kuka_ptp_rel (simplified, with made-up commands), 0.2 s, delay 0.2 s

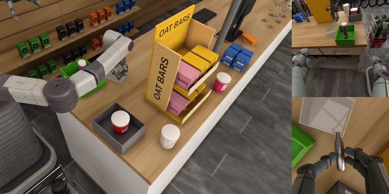R joints 109 66 -99 78 -89 85 -122, 615 -456 113, 14 -3 -99, 68 -72 12, 16, tips 0 -16 145, 12 17 146, -12 17 146. L joints 54 41 -17 115 -83 85 -127, 467 94 296, 19 -81 -55, -97 -8 -23, 126, tips 0 75 145, 12 -74 147, -12 -74 147. Torso joints 239. Camera -13 -1079 948, 55 37 -75, 65 -75 10

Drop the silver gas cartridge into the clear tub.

R: PTP_REL {A1 -1.13, A2 -6.78, A3 0.07, A4 -6.81, A5 1.10, A6 2.29, A7 -2.22}
R: GRIP(0.8)
L: PTP_REL {A1 0.02, A2 0.01, A3 0.01, A4 0.10, A5 0.00, A6 0.00, A7 0.08}
